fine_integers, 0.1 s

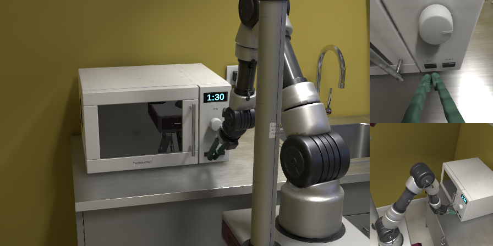R 558 90 60, 70 10 -71, 15 -99 1, 0. Camera -968 552 678, 93 -22 -30, -23 -97 0
55769,9013,6028,-28481,-2211,-11777,0

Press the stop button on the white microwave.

56841,9153,5076,-28470,-2205,-11796,28
